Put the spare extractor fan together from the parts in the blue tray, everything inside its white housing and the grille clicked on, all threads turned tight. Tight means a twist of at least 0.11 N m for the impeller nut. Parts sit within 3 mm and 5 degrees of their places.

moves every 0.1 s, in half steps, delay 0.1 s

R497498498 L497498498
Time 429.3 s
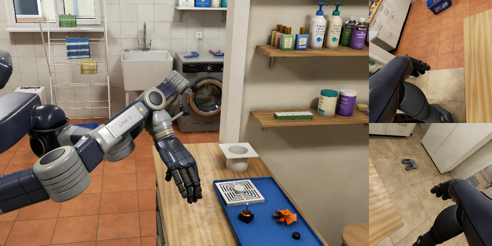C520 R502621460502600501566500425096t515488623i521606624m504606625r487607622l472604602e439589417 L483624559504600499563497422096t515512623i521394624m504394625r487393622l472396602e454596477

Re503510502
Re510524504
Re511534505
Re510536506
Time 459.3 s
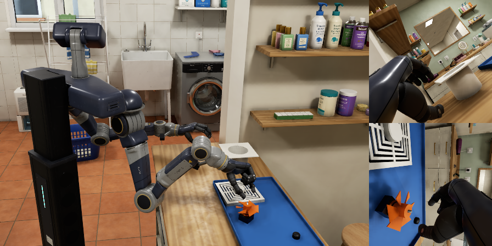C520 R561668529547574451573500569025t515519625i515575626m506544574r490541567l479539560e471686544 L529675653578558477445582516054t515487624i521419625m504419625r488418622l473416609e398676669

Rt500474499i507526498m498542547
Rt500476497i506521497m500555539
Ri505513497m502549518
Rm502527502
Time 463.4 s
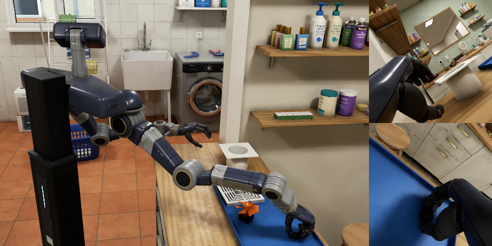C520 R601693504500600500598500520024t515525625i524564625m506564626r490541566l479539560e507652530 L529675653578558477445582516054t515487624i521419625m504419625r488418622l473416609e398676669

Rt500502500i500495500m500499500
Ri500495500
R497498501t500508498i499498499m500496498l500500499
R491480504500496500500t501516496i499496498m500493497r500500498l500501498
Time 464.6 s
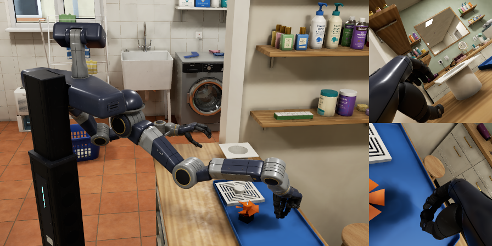C520 R587677513500600500566500575017t515528625i523559625m506561626r490540560l479540555e508647526 L529675653578558477445582516054t515487624i521419625m504419625r488418622l473416609e398676669

R448474529502428501500
R455478526502436501500
R460484522502446501500r499501498l500501498
R464486520501450503500e496474483
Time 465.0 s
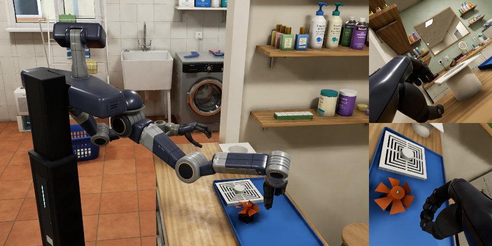C520 R576672519501600500520500598016t515528625i523559625m506561626r490541558l479541553e510642525 L529675653578558477445582516054t515487624i521419625m504419625r488418622l473416609e398676669

R469486518499458502500e484470461
R471492512500466500500e481468455
R474494512502468501500e485462464
R475492513502470501500e488458471
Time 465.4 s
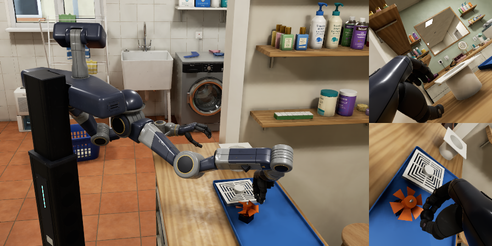C520 R571670523500600499490501599016t515528625i524559625m506561626r490542556l478541551e507636519 L529675654578558477445582516054t515487624i521419625m504419625r488418622l473416609e398676669

R471494515503464499500e487454473
R461500520503454499500e490452475
R463506517502460501500e492458483
R480512509500480500500e499482494
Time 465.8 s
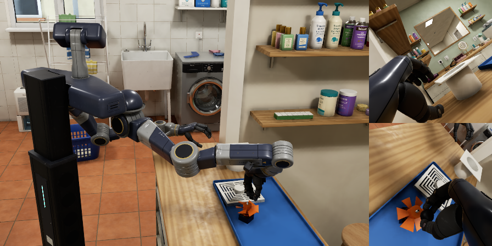C520 R564669527500600500458500591016t515528625i524559625m506561626r490542556l478541551e504627512 L529675654578558477445582516054t515487624i521419625m504419625r488418622l473416609e398676669

R493514503500494500500e503496502
R497512501t500514496i499494498m500492497r500501500
R497506501
hold
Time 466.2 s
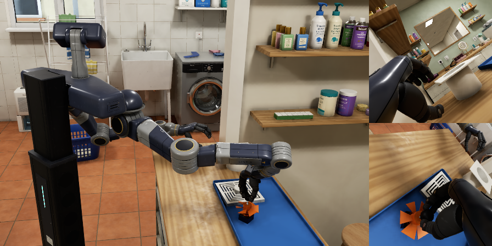C520 R562672528500600500450500586017t515528625i524559625m506561626r490542556l478541551e503624511 L529675653578558477445582516054t515487624i521419625m504419625r488418622l473416609e398676669

hold
hold
hold
R496502500
R494506498502500501500
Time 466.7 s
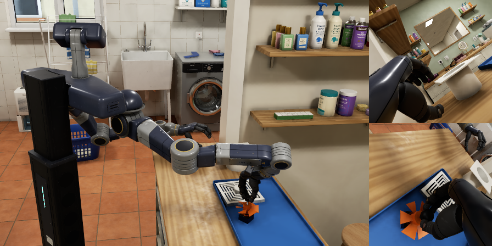C520 R561673528500600500450500586017t515528625i524559625m506561626r490543556l478541551e503625511 L529675653578558477445582516054t515487624i521419625m504419625r488418622l473416609e398676669

R494510498
R496512500
R497512501
R497508501
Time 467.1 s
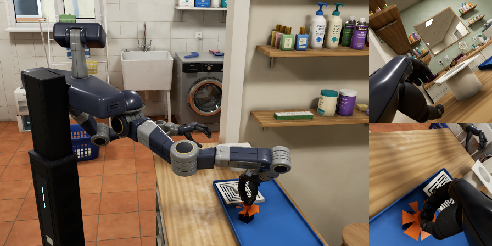C520 R561675528499600501450499586017t515528625i524559625m506561626r490543556l478541551e503626511 L529675653578558477445582516054t515487624i521419625m504419625r488418622l473416609e398676669

hold
Rt501515496m499491496
hold
hold
R498500499500522500500m500492497
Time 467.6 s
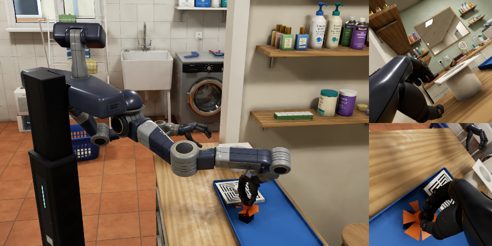C520 R561676528499600501450499586017t515528625i524559625m506561626r490543556l478541551e503627511 L529675653578558477445582516054t515487624i521419625m504419625r488418622l473416609e398676669

R498500499498546499500t501517496m500491497
R498500499498570499500t501518495i499493497m500490496e439524454
R498500499500586500500t501520494i499492497m500489495
R497500501503574499500
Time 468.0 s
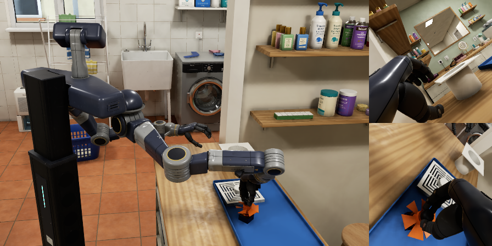C520 R561676528500600500471500596017t515528625i524559625m506561626r490543556l478541551e495630505 L529675654578558477445582516054t515487624i521419625m504419625r488418622l473416609e398676669

R497500501501554498500e453556489
R497500501500544500500t502520494e473586516
R497500501500544500500e482592531
R497500501500552500500e482590539
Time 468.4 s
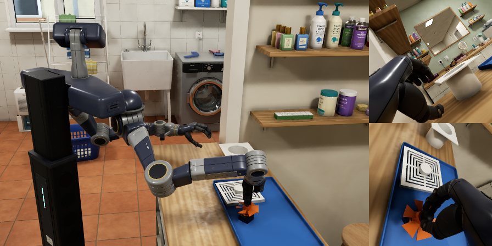C520 R561676529500600501525499597016t515528625i524558625m506561625r490543556l478541551e484643502 L529675653578558477445582516054t515487624i521419625m504419625r488418622l473416609e398676669

R497500501500574500500e475598550
R497500501500594500500e476602568
R500500500500600500500e487594584
R500500500500602500500e501580595
